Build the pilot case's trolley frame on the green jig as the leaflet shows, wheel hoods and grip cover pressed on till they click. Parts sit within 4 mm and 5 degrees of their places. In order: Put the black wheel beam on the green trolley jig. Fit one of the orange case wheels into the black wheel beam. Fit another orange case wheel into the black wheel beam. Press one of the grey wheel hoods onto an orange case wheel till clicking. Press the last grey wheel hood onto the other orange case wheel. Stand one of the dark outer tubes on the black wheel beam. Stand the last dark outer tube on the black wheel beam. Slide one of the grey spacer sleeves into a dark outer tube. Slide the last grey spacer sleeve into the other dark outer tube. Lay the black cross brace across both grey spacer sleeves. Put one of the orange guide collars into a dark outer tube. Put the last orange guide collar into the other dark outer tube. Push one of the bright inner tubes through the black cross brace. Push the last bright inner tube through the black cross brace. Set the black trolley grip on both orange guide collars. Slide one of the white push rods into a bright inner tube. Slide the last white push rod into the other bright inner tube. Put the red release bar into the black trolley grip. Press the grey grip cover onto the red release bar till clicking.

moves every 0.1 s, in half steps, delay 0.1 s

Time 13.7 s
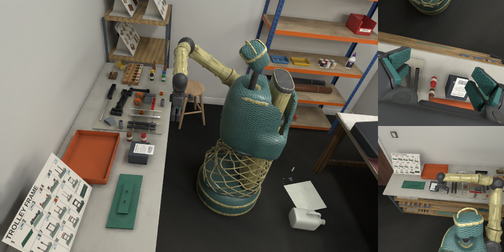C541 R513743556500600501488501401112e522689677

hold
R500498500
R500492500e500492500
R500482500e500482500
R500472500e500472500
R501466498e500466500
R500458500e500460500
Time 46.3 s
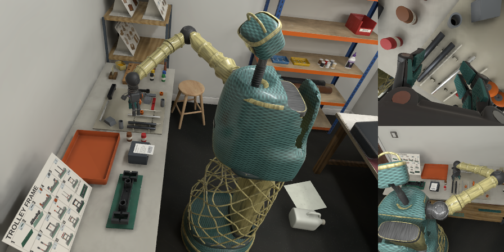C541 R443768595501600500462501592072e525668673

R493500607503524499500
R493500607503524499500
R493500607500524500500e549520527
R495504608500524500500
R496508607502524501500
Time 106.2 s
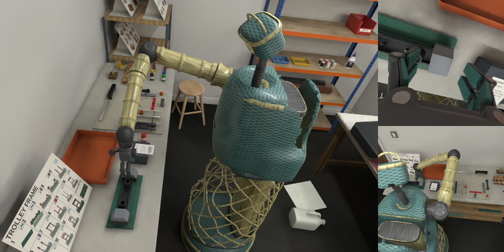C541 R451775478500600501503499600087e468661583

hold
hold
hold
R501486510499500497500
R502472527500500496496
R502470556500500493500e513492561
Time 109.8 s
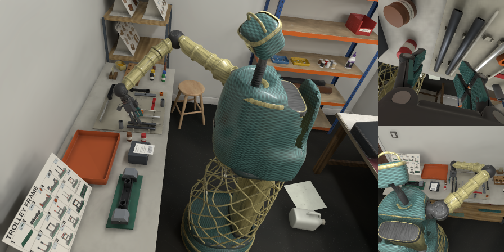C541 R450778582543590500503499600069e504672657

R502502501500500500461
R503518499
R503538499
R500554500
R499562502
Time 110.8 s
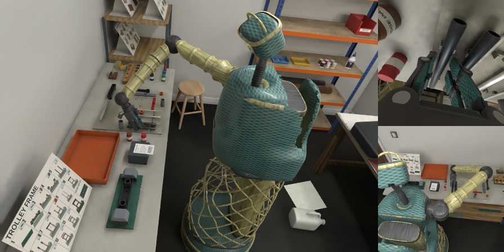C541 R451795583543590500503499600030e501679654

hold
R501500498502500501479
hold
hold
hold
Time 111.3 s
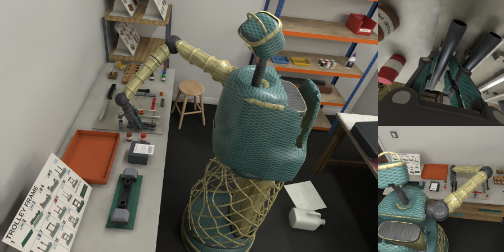C541 R451795583542591500503499600019e501679654

R500498500
hold
hold
R500478500
R499454497e515486514
R499426494499500502500e517470514
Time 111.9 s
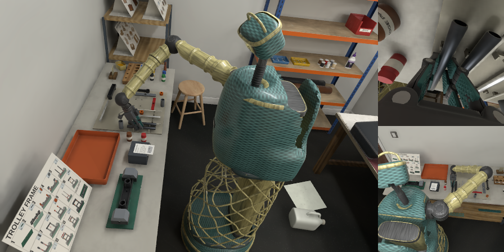C541 R451792583542591500503499600019e502678656

R502408489498498503500e519454512
R501400472497494508500e516452508
R500402452495488511500e511454502
R501414432494484517500e503460495
R501428417493480522500
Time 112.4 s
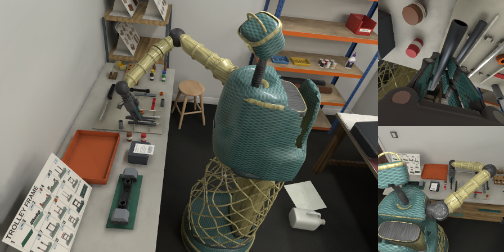C541 R451768575535594500496502600018e506665657

R500442407491478525500
R501456403490478527500
R501464403489478528500
R501472403489478528500
R501478403489476528500e476488468
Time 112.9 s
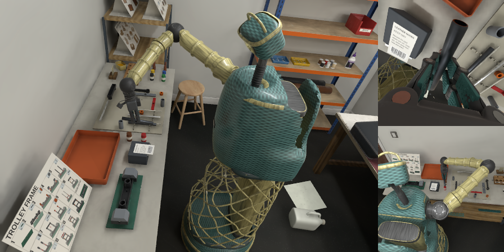C541 R451755550511599497475506597019e501657650

R502482401491476530500e472492466
R500484400491478530500
R500482400489478528500
R502482401489476528500
R501482403489476528500
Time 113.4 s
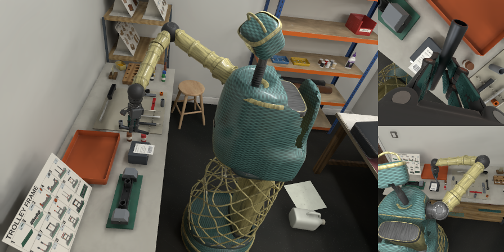C541 R451750524486598488453504588019e493653638

R502482401487476527500e469506456
R500482400482476524500e473512464
R500484400477478521500e476516470
R502482401474478519500e477526473
R502484401474476519500e476534475
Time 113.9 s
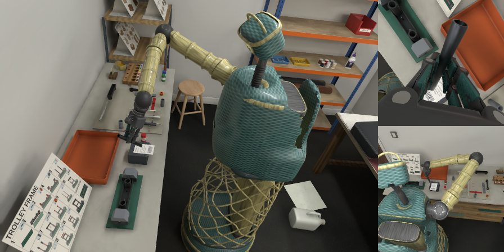C541 R451745497469590469435503576019e485655627

R502484401474476519500e476540475
R502484401474476519500
R499482402474476519500
R502484401472476518500
R502484401472478518500
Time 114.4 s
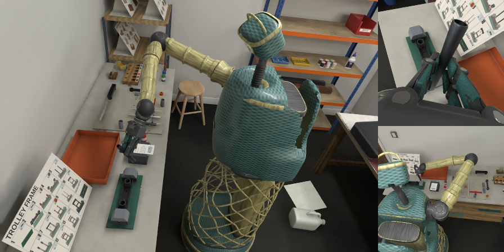C541 R452741472465576445420506560019e479663620

R502490401472478518500
R501498403474476519500e475586460
R501510403474476519500
R501524406475478517500
R500548422479482515500
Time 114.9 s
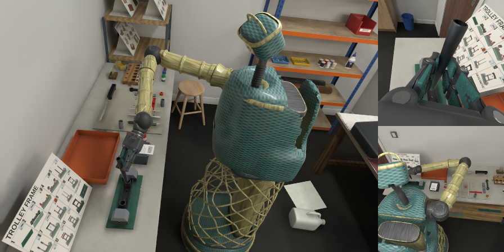C541 R453740443470553420407503537019e471687606

R501568443484486511500
R500562471488494507500
R498546492
R499526502
R500510500
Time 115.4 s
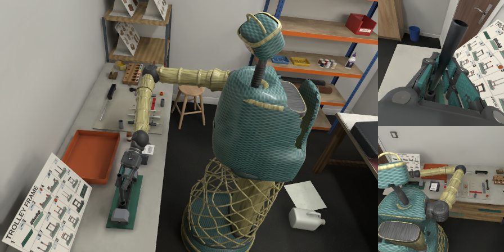C541 R453753432474542413404500529019e471707602

hold
R500502500
hold
hold
R501500503
R502500504
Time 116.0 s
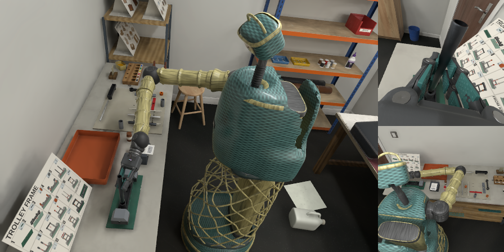C541 R453754432474542413404500529019e471708602

hold
hold
hold
R500506500
R500512500
R500514500
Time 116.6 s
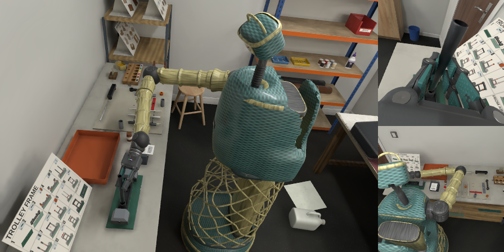C541 R453755433474542413404500529019e472709602

R500514500
R500514500
R500514500
R500516500
R500520500
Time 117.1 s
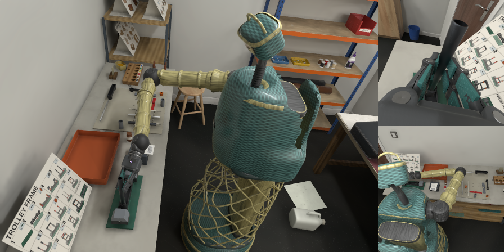C541 R453759433473542413404500529019e472712602

R500524500
R500526500
R500528500
R500528500
R500522500
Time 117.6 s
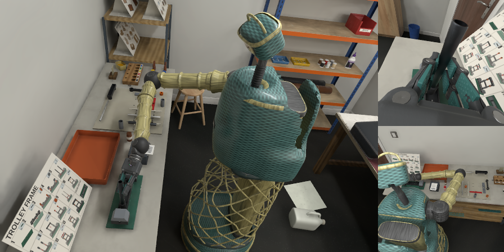C541 R453766433474542413404500529019e474718602

R500514500
hold
R500502500
hold
hold
R501500498502498501518
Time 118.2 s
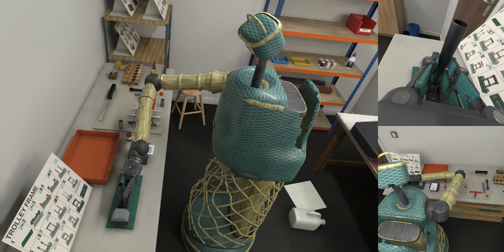C541 R453768433474542413404500529019e474720602

hold
R500500500500500500500
hold
R503496507500500500506
R506490516
